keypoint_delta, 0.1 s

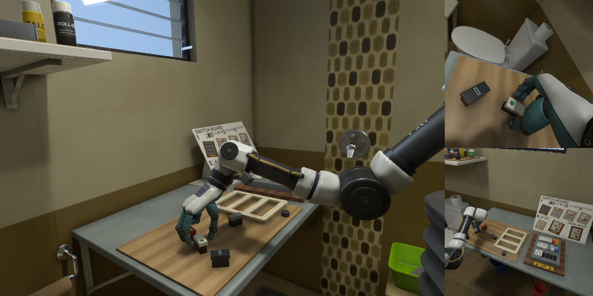R -72 351 627, -4 100 -2, -89 -5 -45, 43, tips 15 18 124, 24 76 125, 6 76 125, -10 40 66, -21 39 60. Base. Camera 393, -1 18 98, 100 4 0

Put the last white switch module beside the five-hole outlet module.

R500501499493499497507500504t500506500i500495500m500495500r500501500l500500500 B500500500
